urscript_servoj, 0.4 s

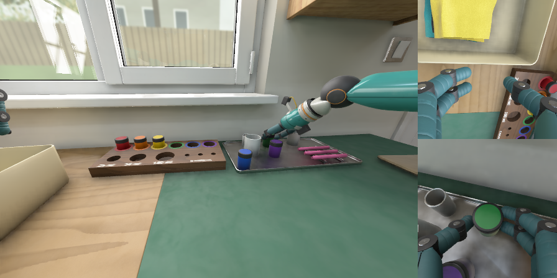R joints 46 65 -40 89 58 -43 110, 629 -347 48, 69 17 -70, 24 -97 0, 33, tips 0 -25 145, 12 25 147, -12 24 147. L joints 103 81 -91 116 -85 72 57, 446 264 163, 18 -1 -98, 98 0 18, 42, tips 0 30 145, 12 -29 147, -12 -29 147. Torso joints 481. Base. Head -12 22. Camera 199 -19 233, 91 -19 -37, -21 -98 0
servoj([0.7996, 1.1298, -0.7029, 1.5480, 1.0183, -0.7447, 1.9260]) # right
rq_move(188) # right
set_thumb([0.000, -0.025, 0.145]) # right
set_index([0.012, 0.025, 0.147]) # right
set_middle([-0.012, 0.024, 0.147]) # right
servoj([1.8034, 1.4115, -1.5897, 2.0320, -1.4849, 1.2565, 0.9863]) # left
rq_move(170) # left
set_thumb([0.000, 0.030, 0.145]) # left
set_index([0.012, -0.029, 0.147]) # left
set_middle([-0.012, -0.029, 0.147]) # left
set_torso([0.481])
set_base([0.000, 0.000, 0.0000])
set_head([-0.2094, 0.3835])

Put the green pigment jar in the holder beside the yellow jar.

servoj([0.8026, 1.1341, -0.6999, 1.5531, 1.0223, -0.7512, 1.9268]) # right
rq_move(218) # right
set_thumb([0.000, -0.018, 0.143]) # right
set_index([0.012, 0.019, 0.146]) # right
set_middle([-0.012, 0.019, 0.146]) # right
rq_move(171) # left
set_index([0.012, -0.030, 0.147]) # left
set_base([0.000, 0.000, 0.0001])
set_head([-0.2086, 0.3853])
